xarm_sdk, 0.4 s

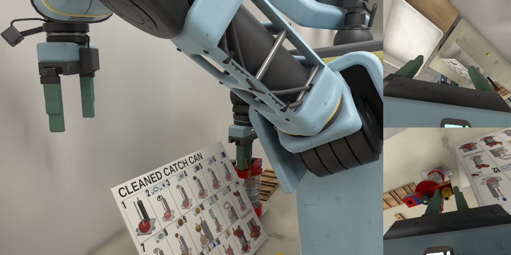R 293 -167 188, 0 0 -100, 12 99 0, 32. L 402 356 411, 0 0 -100, 40 -92 0, 110. Base. Camera -50 755 515, 48 -85 -21, -87 -49 -2
right.set_servo_cartesian([293.1, -167.4, 188.0, 179.8, 0.1, 173.3])
right.set_gripper_position(247)
left.set_servo_cartesian([401.9, 356.3, 411.1, -180.0, -0.2, 23.3])
left.set_gripper_position(850)
base.move(0.0, 0.0, 0.0)

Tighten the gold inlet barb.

right.set_servo_cartesian([293.0, -167.5, 188.1, 179.8, 0.1, 222.0])
right.set_gripper_position(139)
left.set_servo_cartesian([401.7, 356.3, 411.2, -180.0, -0.2, 23.3])
base.move(-0.1, -0.1, 0.0)
